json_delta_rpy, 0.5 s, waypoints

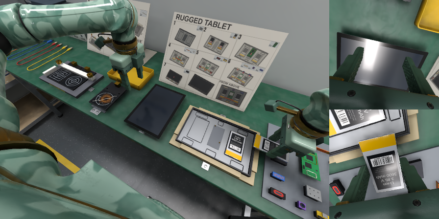R 482 -184 858, 0 0 -100, 100 -5 0, 51. L 455 320 934, 0 0 -100, 100 1 0, 66. Base. Camera 175 36 1264, 53 29 -80, 49 -87 0

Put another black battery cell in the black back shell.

{"right": {"position": {"x": -15.7, "y": 119.3, "z": -0.5}, "rotation": {"roll": -0.1, "pitch": -0.2, "yaw": 48.2}, "grip": 0.37}}
